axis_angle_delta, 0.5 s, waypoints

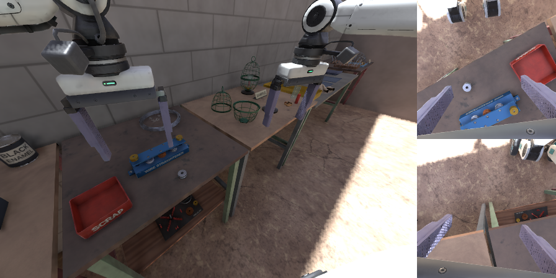R 458 -404 1074, 0 0 -100, 0 100 0, 128. L 439 43 1091, 0 0 -100, 0 100 0, 128. Base. Camera 152 -28 1307, 75 -26 -61, -33 -94 0

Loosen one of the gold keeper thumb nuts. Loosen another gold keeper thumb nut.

right position: -0.1 0.0 0.0
left position: -0.1 0.0 0.0
base: 9.1 0.0 0.1
